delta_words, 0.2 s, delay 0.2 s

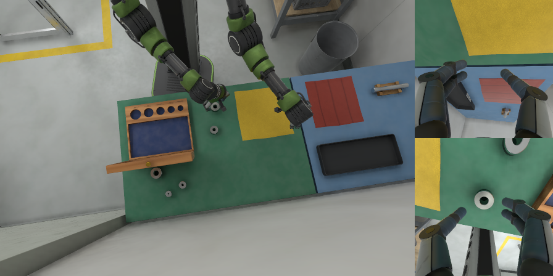R 41 1040 381, 0 100 0, -88 0 -48, 63, tips 0 -41 145, 12 40 147, -12 40 147. L 399 1011 302, 28 96 -9, 6 8 100, 60, tips 0 39 146, 12 -38 147, -12 -38 147. Base. Camera 1111, 0 98 20, 100 0 0

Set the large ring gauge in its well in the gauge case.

R down 3 open 1t500500500i500500501m500500501 L down 2 away 1 tipaway 0 open 1t500500499i500499499m500499499
